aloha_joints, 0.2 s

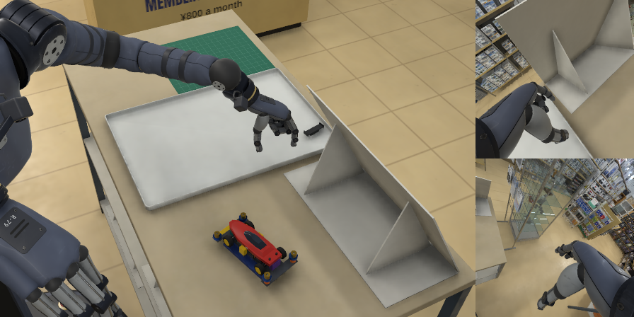R joints 112 52 -75 118 84 -97 65, 472 -189 468, 0 0 -100, 100 0 0, 96, tips 15 -12 123, 21 106 124, 4 106 125, -13 107 122, -28 104 102. L joints -20 51 19 105 37 -55 42, 453 523 85, 16 -13 -98, -82 -56 -6, 46, tips 15 -5 125, 16 -88 126, 6 -44 74, -10 -40 66, -22 -39 60. Torso joints 736. Base. Camera 789 -417 1010, -30 65 -70, 91 42 0
[-0.353, 0.885, 0.335, 1.828, 0.641, -0.956, 0.740, 0.48, 0.015, -0.005, 0.125, 0.016, -0.088, 0.126, 0.006, -0.044, 0.074, -0.010, -0.040, 0.066, -0.022, -0.039, 0.060, 1.958, 0.909, -1.307, 2.062, 1.460, -1.697, 1.127, 1.00, 0.015, -0.012, 0.123, 0.021, 0.106, 0.124, 0.004, 0.106, 0.125, -0.013, 0.107, 0.122, -0.028, 0.104, 0.102, 0.736, 0.000, 0.000, 0.000]

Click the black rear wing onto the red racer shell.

[-0.293, 0.866, 0.370, 1.680, 0.632, -0.956, 0.785, 0.48, 0.015, -0.005, 0.125, 0.016, -0.088, 0.125, 0.006, -0.044, 0.074, -0.010, -0.041, 0.066, -0.021, -0.039, 0.060, 1.958, 0.908, -1.307, 2.062, 1.459, -1.697, 1.127, 1.00, 0.015, -0.012, 0.123, 0.021, 0.106, 0.124, 0.004, 0.106, 0.125, -0.013, 0.107, 0.122, -0.028, 0.104, 0.102, 0.736, 0.000, 0.000, 0.000]
